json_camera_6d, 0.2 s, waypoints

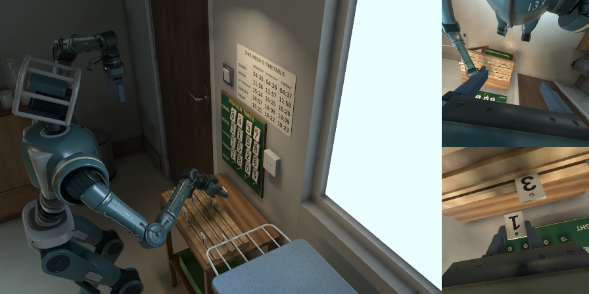R 8 200 1750, 64 39 66, -47 -48 74, 39. L -403 -210 1536, 2 83 55, -50 -47 73, 110. Camera 1930, -2 -83 -55
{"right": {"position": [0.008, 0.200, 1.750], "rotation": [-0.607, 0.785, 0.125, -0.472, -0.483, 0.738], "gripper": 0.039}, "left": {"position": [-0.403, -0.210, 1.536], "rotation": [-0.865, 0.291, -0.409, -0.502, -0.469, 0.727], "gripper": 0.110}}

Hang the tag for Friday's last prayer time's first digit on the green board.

{"right": {"position": [0.010, 0.166, 1.787], "rotation": [-0.607, 0.785, 0.125, -0.471, -0.482, 0.739], "gripper": 0.030}, "left": {"position": [-0.403, -0.210, 1.537], "rotation": [-0.865, 0.291, -0.410, -0.502, -0.468, 0.727], "gripper": 0.110}}
